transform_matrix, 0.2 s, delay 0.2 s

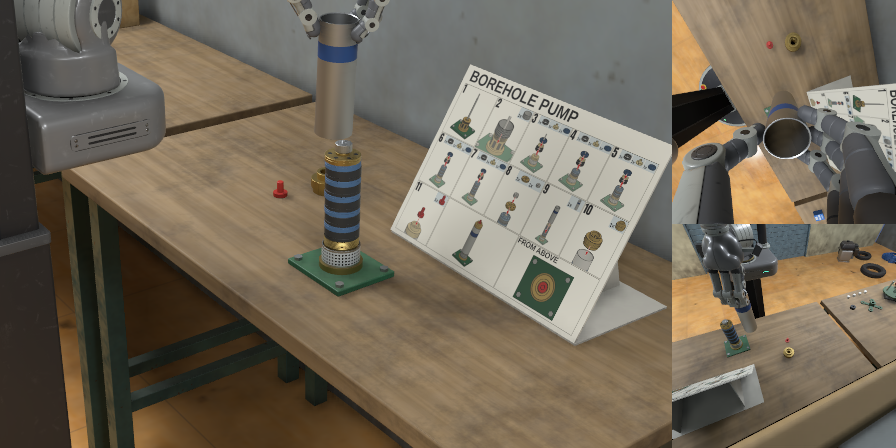R 444 -90 363, 3 4 -100, 90 -45 1, 53, tips 0 -35 175, 30 26 177, 0 41 179, -30 26 177. Base. Camera -523 -1358 806, 55 71 -44, 80 -60 2
matrix: 0.444 0.895 0.028 0.444 0.895 -0.445 0.037 -0.090 0.046 0.009 -0.999 0.363; gripper: 0.053; thumb: 0.000 -0.035 0.175; index: 0.030 0.026 0.177; middle: 0.000 0.041 0.179; ring: -0.030 0.026 0.177
base: 0.000 0.000 0.000

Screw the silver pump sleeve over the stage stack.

matrix: 0.187 0.982 0.003 0.404 0.982 -0.187 0.018 -0.145 0.019 -0.001 -1.000 0.405; gripper: 0.038; thumb: 0.000 -0.013 0.169; index: 0.030 0.020 0.175; middle: 0.000 0.017 0.173; ring: -0.030 0.019 0.175
